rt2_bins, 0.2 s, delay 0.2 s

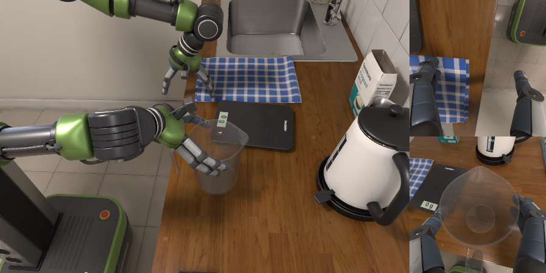R 691 -72 128, 72 18 -67, 24 -97 0, 110, tips 0 -63 146, 12 66 147, -12 64 147. L 600 221 34, 0 0 -100, -100 0 0, 126, tips 0 75 145, 12 -74 147, -12 -74 147. Camera 731 -493 627, -8 66 -74, 100 8 -5

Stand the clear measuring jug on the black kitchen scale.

0 134 138 145 128 128 127 62 128 128 128 128 128 128 128 128 128 128 128 128 128 128 128 0 128 128 128 128 128 128 128 128 128
